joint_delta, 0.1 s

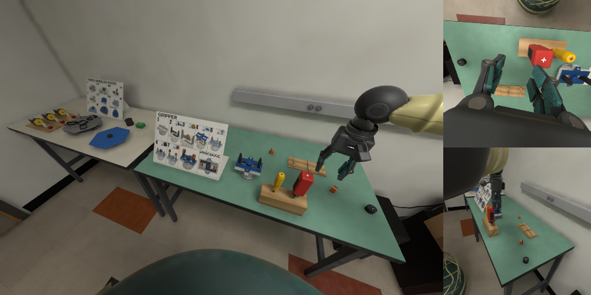R joints 134 60 60 129 111 84 -100, 551 -252 271, 2 0 -100, 31 95 1, 55. Torso joints 602. Base. Camera 131 21 658, 72 20 -66, 26 -97 0

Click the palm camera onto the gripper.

R512550467484473518566500 B500500500
